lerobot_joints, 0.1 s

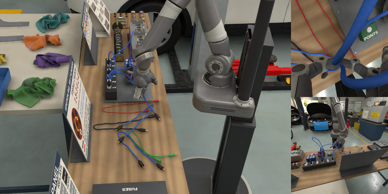R joints 17 17 36 135 -50 46 142, 424 43 92, 4 -22 -97, -26 -94 21, 0, tips 0 -14 157, 30 108 170, 0 7 159, -30 107 170. Torso joints 812. Base. Camera 198 1501 1171, 11 -79 -60, -99 -17 3
{"j1.pos": 17.0, "j2.pos": 17.4, "j3.pos": 36.1, "j4.pos": 134.9, "j5.pos": -50.0, "j6.pos": 46.0, "j7.pos": 142.1, "grip.pos": 0, "thumb_x.pos": 0.0, "thumb_y.pos": -13.6, "thumb_z.pos": 156.9, "index_x.pos": 30.3, "index_y.pos": 108.3, "index_z.pos": 170.1, "middle_x.pos": 0.0, "middle_y.pos": 7.1, "middle_z.pos": 159.4, "ring_x.pos": -30.3, "ring_y.pos": 106.7, "ring_z.pos": 169.8, "t1.pos": 811.8, "forward.pos": 0.0, "left.pos": 0.0, "turn_left.pos": 0.0}

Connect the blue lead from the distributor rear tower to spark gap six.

{"j1.pos": 16.9, "j2.pos": 16.0, "j3.pos": 36.5, "j4.pos": 135.0, "j5.pos": -49.4, "j6.pos": 47.0, "j7.pos": 141.5, "grip.pos": 0, "thumb_x.pos": 0.0, "thumb_y.pos": 1.3, "thumb_z.pos": 147.7, "index_x.pos": 30.3, "index_y.pos": 108.4, "index_z.pos": 169.7, "middle_x.pos": 0.0, "middle_y.pos": -17.0, "middle_z.pos": 142.1, "ring_x.pos": -30.3, "ring_y.pos": 98.7, "ring_z.pos": 174.8, "t1.pos": 811.8, "forward.pos": 0.1, "left.pos": 0.0, "turn_left.pos": 0.0}
